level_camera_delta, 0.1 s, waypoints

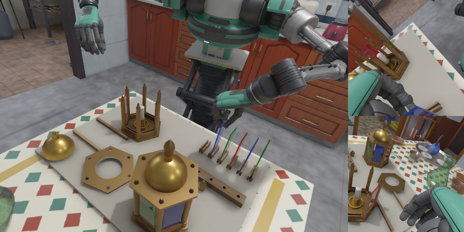R -226 270 721, 25 96 -9, 3 -10 -99, 30, tips 15 24 124, 21 69 126, 4 69 125, -12 70 122, -28 72 109. L 186 370 482, -1 100 1, 82 1 -58, 0, tips 15 -39 124, 24 -53 125, 5 -53 126, -10 -40 62, -21 -39 56. Base. Camera 515, 6 60 80, 99 -10 0

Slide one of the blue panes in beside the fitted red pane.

R500500500500500500499t500501500i500500500m500500500r500500500 L484423509t502484494i498507498m500508496r500500497l500500497 B500500500
